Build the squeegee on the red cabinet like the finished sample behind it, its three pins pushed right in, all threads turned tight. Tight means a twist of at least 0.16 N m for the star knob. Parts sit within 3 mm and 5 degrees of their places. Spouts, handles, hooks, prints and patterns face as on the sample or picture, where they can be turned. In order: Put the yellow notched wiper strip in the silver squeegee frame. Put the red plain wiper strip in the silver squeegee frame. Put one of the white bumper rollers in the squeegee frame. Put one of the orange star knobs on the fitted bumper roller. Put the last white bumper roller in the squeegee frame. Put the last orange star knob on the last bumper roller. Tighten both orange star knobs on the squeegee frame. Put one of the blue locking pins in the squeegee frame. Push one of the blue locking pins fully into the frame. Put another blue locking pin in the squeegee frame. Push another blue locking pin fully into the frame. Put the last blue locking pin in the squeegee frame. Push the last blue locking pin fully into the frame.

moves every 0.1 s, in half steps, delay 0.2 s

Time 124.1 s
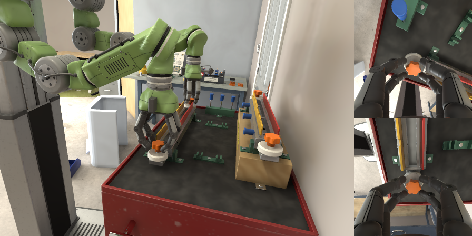C522 R492571378500600500599500485026t518479647i518521646m482521647r482479646e422533401 L518571483500600499526500403026t518521647i518479646m482479646r482521646e443518500

R496498501502382499500 L498498501501382502500
R497500502502382499500 L497498500500382500500
R498500501500384500500 L498498501500382500500
R498498501500384500500 L497500502500382500500
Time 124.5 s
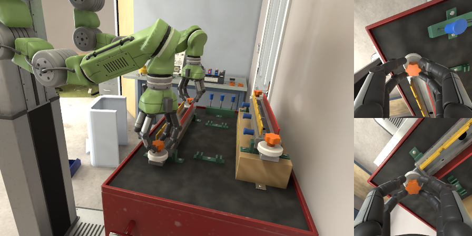C522 R492571378500600500570500571026t518479647i518520646m482521647r482479646e421528401 L519571483500600500593500464026t518521647i518479646m482479646r482521646e444523500

R497498502500384500500 L498500501500384500500
R497498502500382500500 L498498501500384500500
R498498501500382500500 L497498500500382500500
R497498500500382500500 L498498501498382501500
